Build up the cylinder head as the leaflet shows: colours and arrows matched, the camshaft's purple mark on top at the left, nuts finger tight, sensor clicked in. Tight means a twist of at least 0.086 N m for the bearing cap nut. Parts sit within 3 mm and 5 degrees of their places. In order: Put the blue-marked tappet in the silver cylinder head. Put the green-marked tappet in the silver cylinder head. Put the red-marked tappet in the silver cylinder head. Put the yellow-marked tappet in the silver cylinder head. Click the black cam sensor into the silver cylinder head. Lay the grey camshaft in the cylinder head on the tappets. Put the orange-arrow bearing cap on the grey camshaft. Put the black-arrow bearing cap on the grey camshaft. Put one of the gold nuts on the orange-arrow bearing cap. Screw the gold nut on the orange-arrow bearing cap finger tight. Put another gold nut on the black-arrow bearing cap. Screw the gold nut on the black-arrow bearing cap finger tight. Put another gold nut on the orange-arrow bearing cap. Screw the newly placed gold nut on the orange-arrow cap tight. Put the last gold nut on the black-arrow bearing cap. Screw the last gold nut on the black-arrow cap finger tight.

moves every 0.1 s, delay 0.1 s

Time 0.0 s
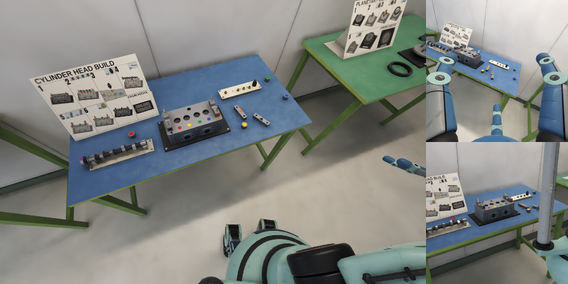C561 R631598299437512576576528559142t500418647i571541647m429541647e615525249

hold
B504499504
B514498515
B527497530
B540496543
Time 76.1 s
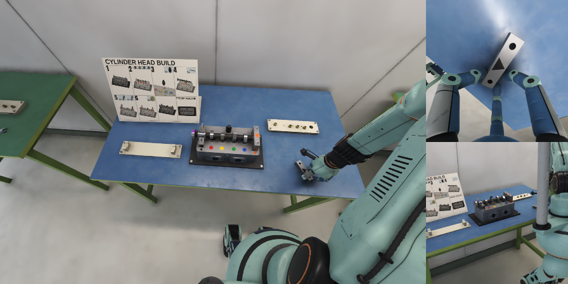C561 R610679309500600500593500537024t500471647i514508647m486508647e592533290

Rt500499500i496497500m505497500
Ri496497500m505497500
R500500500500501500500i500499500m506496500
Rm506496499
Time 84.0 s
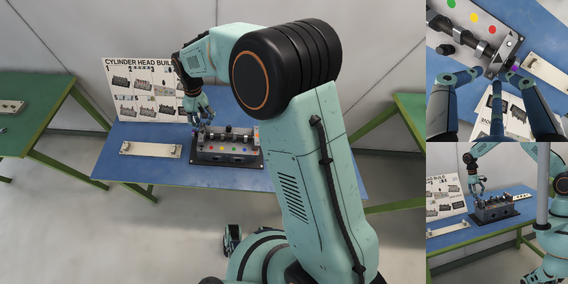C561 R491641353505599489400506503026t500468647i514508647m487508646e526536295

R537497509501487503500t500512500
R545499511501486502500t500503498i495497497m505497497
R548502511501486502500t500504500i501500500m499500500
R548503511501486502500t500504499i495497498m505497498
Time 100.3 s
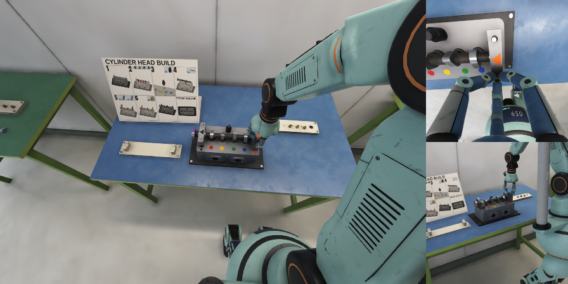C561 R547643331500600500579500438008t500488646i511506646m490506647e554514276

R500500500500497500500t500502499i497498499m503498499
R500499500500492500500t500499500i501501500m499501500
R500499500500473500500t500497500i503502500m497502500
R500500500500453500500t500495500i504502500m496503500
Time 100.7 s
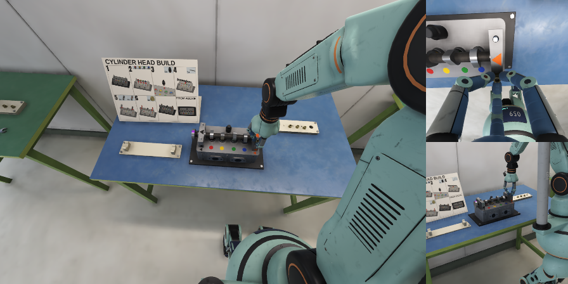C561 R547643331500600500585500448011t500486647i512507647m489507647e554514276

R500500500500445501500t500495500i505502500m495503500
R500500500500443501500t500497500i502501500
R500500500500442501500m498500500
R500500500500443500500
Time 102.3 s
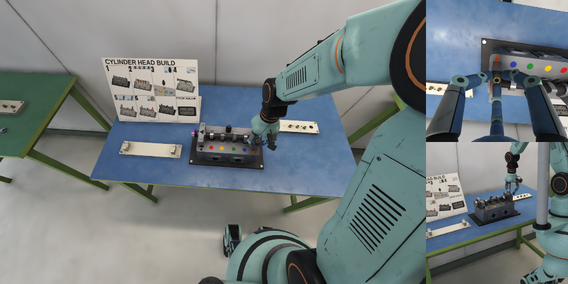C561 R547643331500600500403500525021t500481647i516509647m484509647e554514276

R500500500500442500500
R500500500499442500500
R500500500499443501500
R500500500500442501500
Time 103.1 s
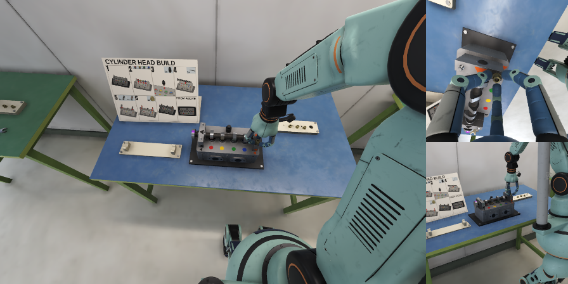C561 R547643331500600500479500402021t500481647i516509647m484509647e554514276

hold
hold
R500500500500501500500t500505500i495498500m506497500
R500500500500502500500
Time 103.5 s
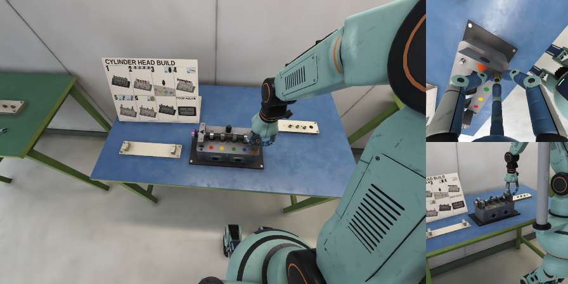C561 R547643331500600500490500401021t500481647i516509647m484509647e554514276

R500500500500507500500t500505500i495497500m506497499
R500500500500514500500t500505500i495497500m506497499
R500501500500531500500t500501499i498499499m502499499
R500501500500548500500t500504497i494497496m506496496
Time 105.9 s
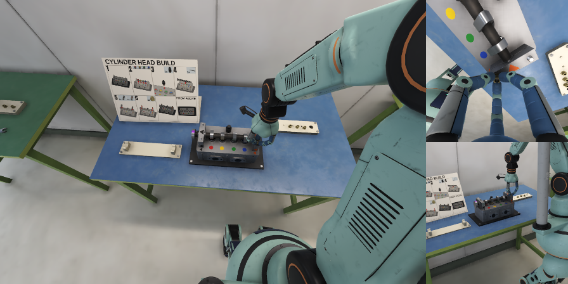C561 R547643332500600500599500516008t500488646i510507646m490506646e554515276

R500500500500557500500
R500499500500553499500
R499500500500534499500
R499500500500511500500
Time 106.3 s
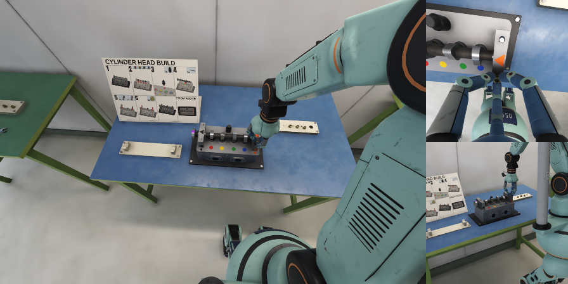C561 R547643331500600500583500445008t500488646i510506646m490506646e554515276

hold
R500500500500500500500
hold
Rt500506497i492495496m508494496
R500499500500497500500t500502499i497498499m503498499
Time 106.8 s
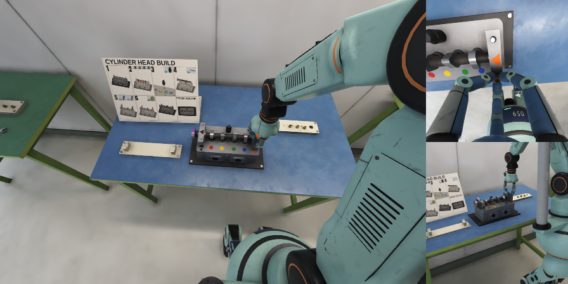C561 R547643331500600500577500437008t500488646i510507646m490506646e554515276

R500499500500492500500t500499500i501501500m499501500
R500500500500473500500t500497500i503502500m498502500
R500500500500452501500t500495500i504502500m496503500
R500500500500443501500t500496500
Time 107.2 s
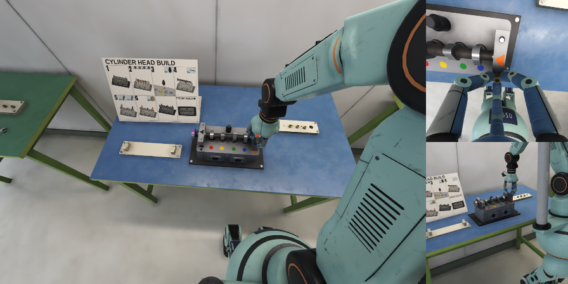C561 R547643331500600500596500473015t500484646i513508647m487508647e554514276

R500500500500442501500t500498500m497501500
R500500500500442500500
R500500500500442500500i501500500
R500500500499442501500t500499500
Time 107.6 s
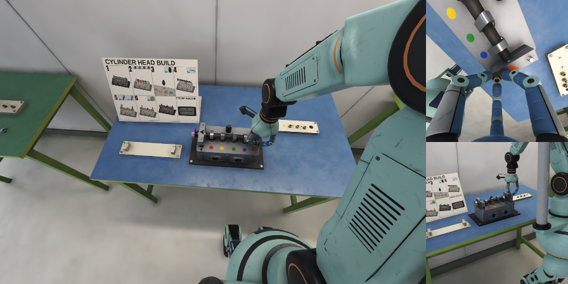C561 R547643332500600501583500556020t500482646i515509647m484509647e554514276

R500500500499441501500
R500500500500442501500
R500500500500442501500
R500500500500441500500
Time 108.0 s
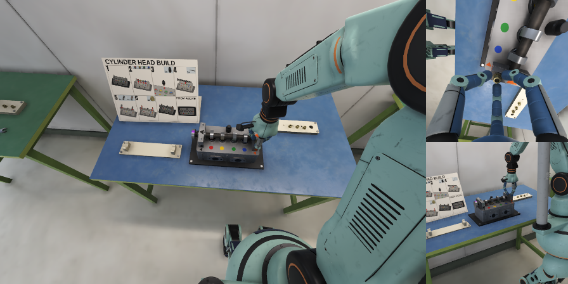C561 R547643331500600500519500598021t500481646i516509647m484509647e554514276

R500500500500442500500
R500500500500442501500
R500500500500442501500
R500500500500441500500
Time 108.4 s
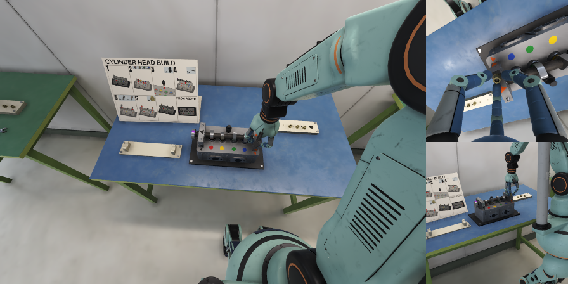C561 R547643332500600500437500578021t500481646i516509647m484509647e554514276

R500500500500441500500
R500500500499442500500
R500500500499442500500
R500500500500442501500
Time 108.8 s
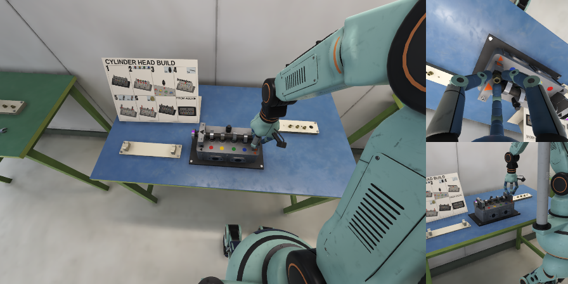C561 R547643331500600500400500500021t500481646i516509647m484509647e554514276

R500500500500441501500
R500500500500442501500
R500500500500441501500
R500500500500442500500
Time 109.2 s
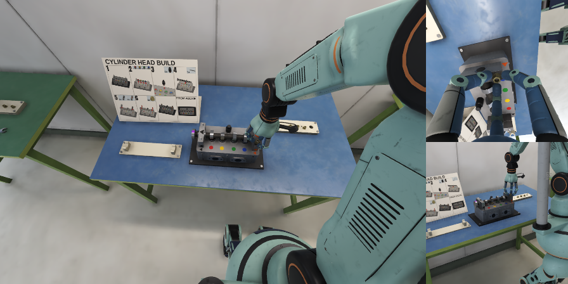C561 R547643331500600500436500423021t500481646i516509647m484509647e554515276

R500500500500445500500
R500500500500466501500
R500500500500488500500
hold
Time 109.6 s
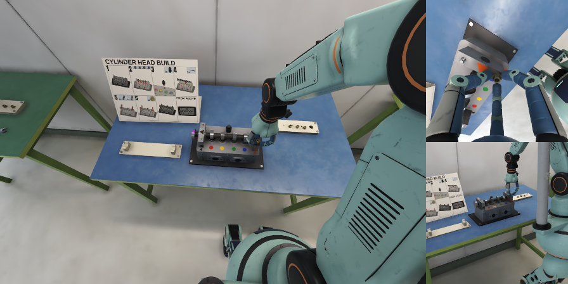C561 R547643331500600500495500400021t500481646i516509647m484509647e554515276

hold
Rt500505500i495497500m505497500
R500500500500502500500
R500500500500507500500t500505500i495497499m505497499
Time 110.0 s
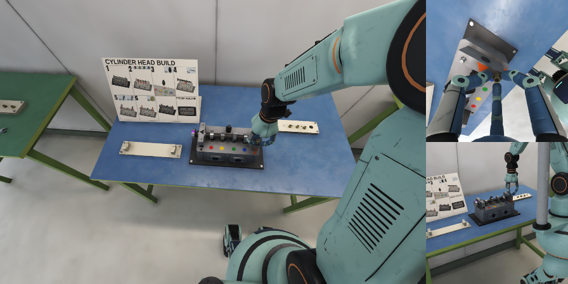C561 R547643331500600500494500400016t500484647i514508647m486508647e554514276

R500500500500514500500t500505500i494497499m506497499
R500500500500531500500t500501500i498499499m501499499
R500500500500548500500t500503498i494497497m505497497
R500501500500556499500t500506496i490495494m509494494
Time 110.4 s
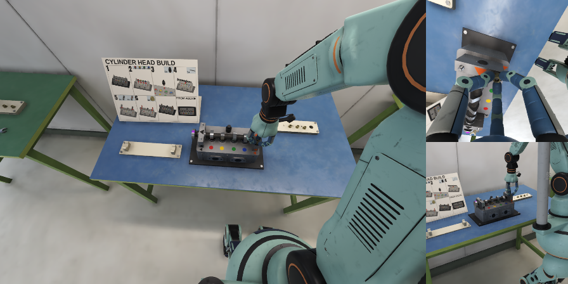C561 R547643331500600500450500413010t500486647i511506647m489506647e554514276

R500500500500556499500t500509495i488494493m511493493
R500500500501558499500t500508496
R500500500501558499500
R500499500500557500500
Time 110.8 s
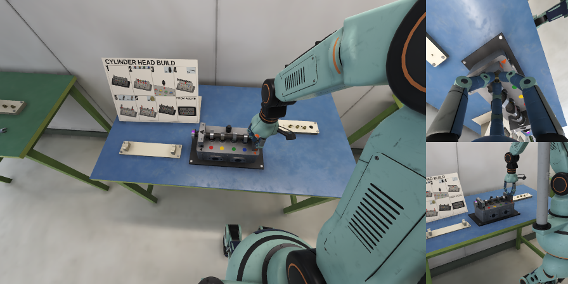C561 R547643332500600500402500480008t500487646i511506646m490506646e554514276

R500500500500558500500
R500500500500557499500
R500499500500557499500
R500500500500557500500
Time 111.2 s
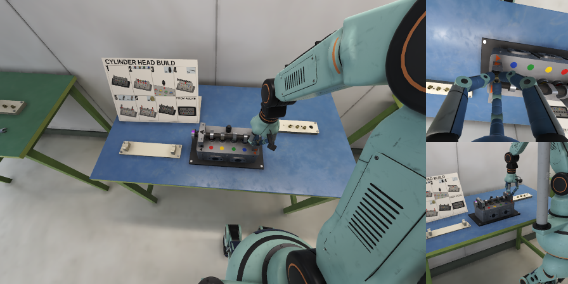C561 R547643332500600500422500562008t500487646i510506646m490506646e554515276

R500500500500557500500
R500499500500558499500
R500499500500557499500
R500500500501557500500
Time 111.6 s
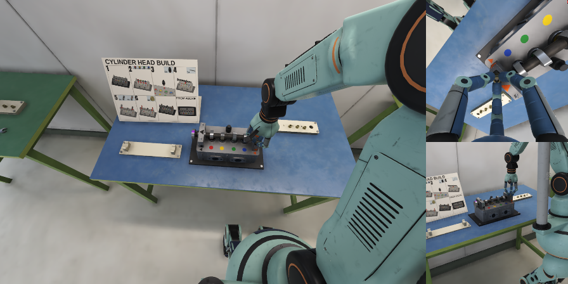C561 R547643332500600500485500599008t500487646i510506646m490506646e554515276

R500500500501558500500
R499499500500557499500
R499500500500558499500
R500500500500557500500
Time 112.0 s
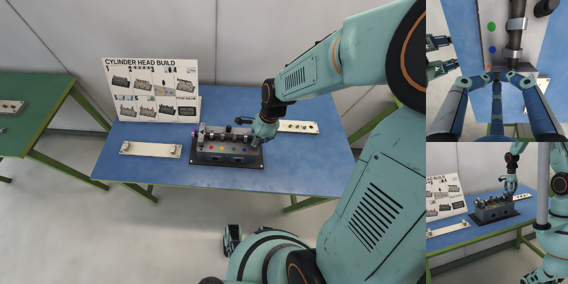C561 R547644332500600500574500568008t500487646i510506646m489506646e554515276

R500499500500556500500
R499500500500556499500
R499500500500557499500
R499499500501558499500
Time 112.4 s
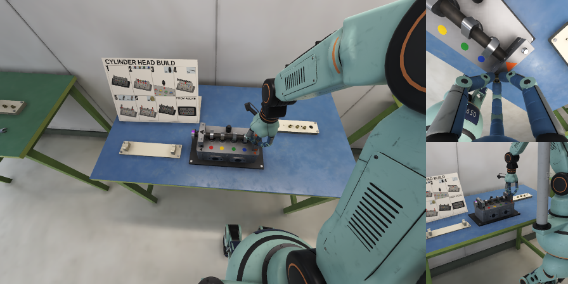C561 R547644332500600500599500489008t500488646i510506646m490506646e554515276

R500499500501553499500
R500500500500533500500
R500500500500513500500
Rt500506497i491495495m509494495
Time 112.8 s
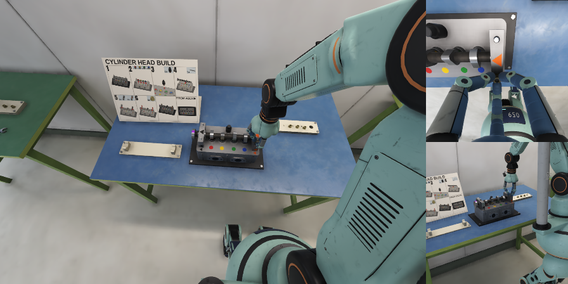C561 R547644332500600500581500442008t500488646i510506646m490506646e554515276

Rt500505497i492496496m507495496
R499499500500499500500t500504498i494497497m505496497
R499499500500497500500t500501499i498499499m502499499
R500499500500492500500t500499500i501500500m499501500
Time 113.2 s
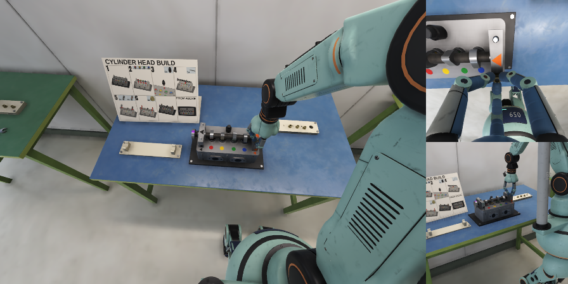C561 R547643331500600500581500442009t500487646i511507647m489506646e554515276

R500500500500473500500t500497500i502501500m497501500
R500500500500453501500t500496500i503502500m497502500
R500500500499444501500
R500500500500443500500t500499500
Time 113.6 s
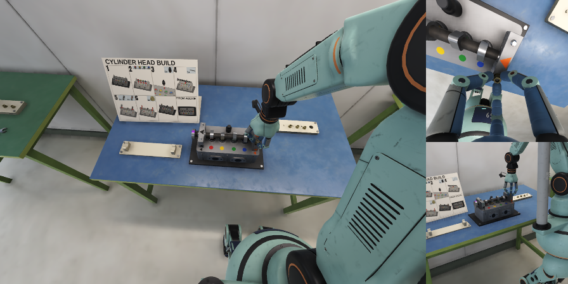C561 R547643332500600500600500498017t500483646i514509647m486508646e554515276

R500500500500442500500t500499501i502501500m498501500
R500500500500441501500
R500500500499441501500
R500500500499442501500t500499500
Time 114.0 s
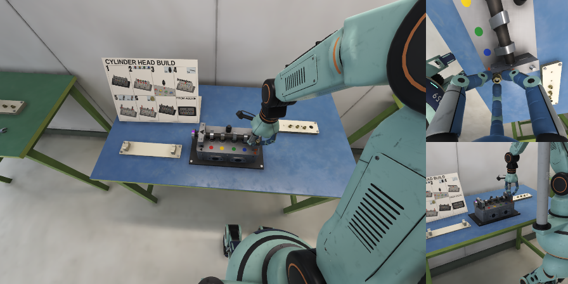C561 R547643332500600500565500576020t500482647i515510647m484509646e554515276

R500500500500442501500
R500500500500442501500
R500500500500443500500
R500500500500443500500
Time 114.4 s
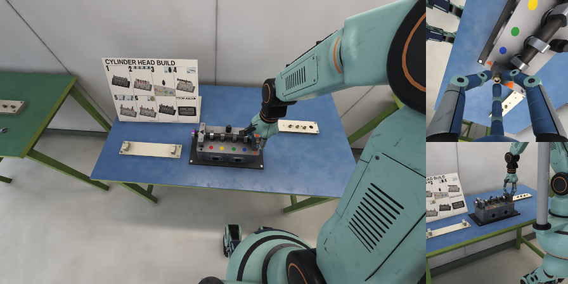C561 R547643332500600500483500599021t500481647i516510647m484509646e554515276

R500500500500442501500
R500500500500442501500
R500500500500442500500
R500500500500443500500
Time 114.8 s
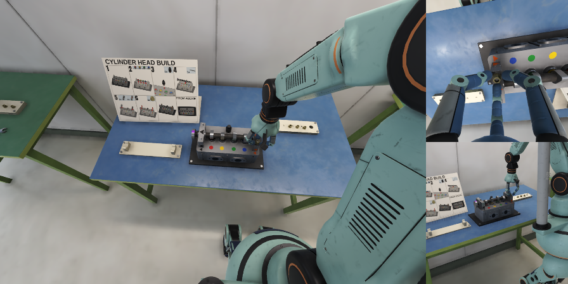C561 R547643332500600500419500559021t500481647i516510647m484509646e554515276

R500500500500443500500
R500500500500442500500
R500500500499442501500
R500500500499443501500
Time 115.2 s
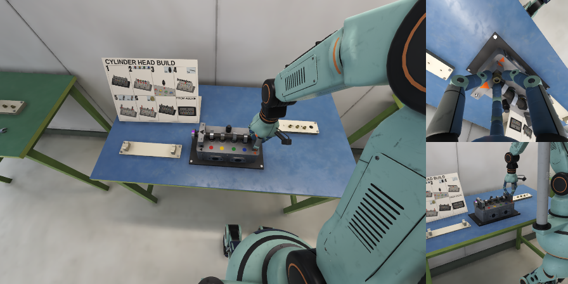C560 R547643332500600500406500465021t500481647i516510647m484509646e554515276

R500500500500443500500
R500500500500442500500
R500500500500441501500
R500500500500446501500
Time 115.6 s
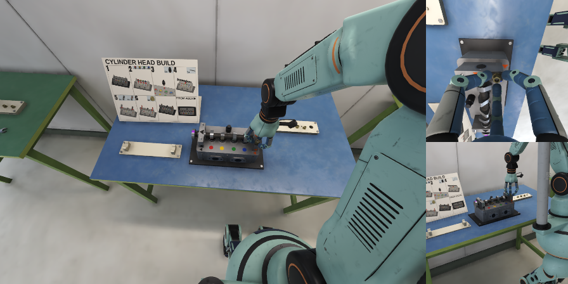C560 R547643332500600500456500410021t500481647i516510647m484509646e554515276

R500500500500466500500
R500500500500488500500
hold
hold
